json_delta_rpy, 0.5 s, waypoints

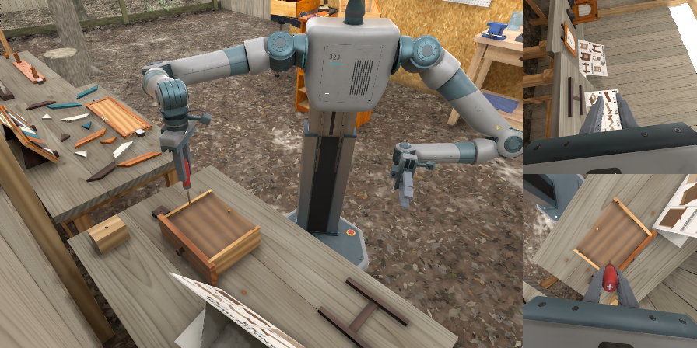R 480 -513 283, 1 -1 -100, 99 -16 1, 27. L 478 167 214, 98 -22 0, 0 0 100, 30. Base. Camera 1260 -222 911, -78 -6 -62, -7 100 0

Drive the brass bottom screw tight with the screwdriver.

{"right": {"position": {"x": -41.2, "y": 110.2, "z": -25.6}, "rotation": {"roll": 0.8, "pitch": 0.7, "yaw": 34.3}, "grip": 0.13}, "left": {"position": {"x": 0.1, "y": 0.3, "z": -0.1}}, "base": {"forward": 0.2, "left": 0.0, "turn_left": 0.0}}
